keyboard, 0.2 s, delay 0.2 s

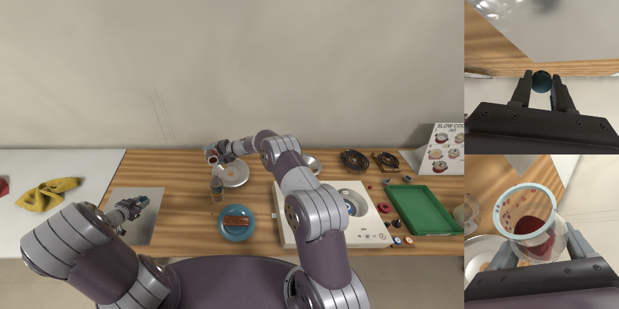R -100 662 576, -77 58 27, -47 -80 38, 73. L -424 818 423, 22 61 77, -93 -12 36, 33. Base. Head 0 49. Camera 891, 0 75 66, 100 0 0

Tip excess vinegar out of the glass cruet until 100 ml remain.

R> d2 r3 w7 k5 e4 j2 x14 L> x6
